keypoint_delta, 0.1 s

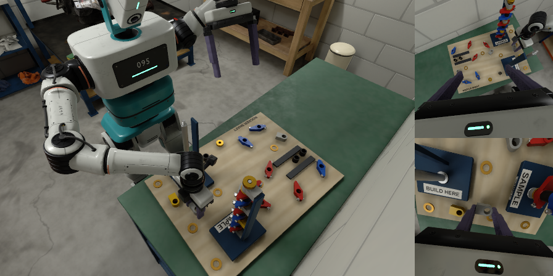R -37 778 348, 0 100 0, 66 0 -76, 47. L 93 422 645, 22 89 -40, -88 0 -48, 128. Base. Camera 835, 0 76 65, 100 -1 0

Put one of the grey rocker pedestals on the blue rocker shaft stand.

R493500500519501500480501498 L500500500 B500500500
